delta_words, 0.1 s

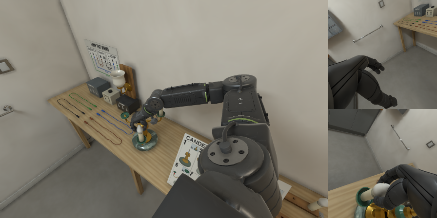R -115 529 450, 4 100 1, -100 4 8, 23, tips 12 21 104, 21 57 105, 5 57 105, -8 34 52, -17 33 46. L -461 496 -110, 17 96 22, 80 0 -60, 65, tips 13 -1 104, 20 -78 106, 5 -78 105, -8 -34 55, -18 -33 50. Base. Head -53 41. Camera 1594, 0 66 75, 100 0 0

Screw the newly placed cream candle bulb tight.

R left 1 up 1 near 2 cw 30 tipleft 1 close 15t502512497i499491497m500493498r500500499l500500499 L away 1 tipaway 0 close 1t500500500i500501500m500500500r500500500l500500500 B500500500
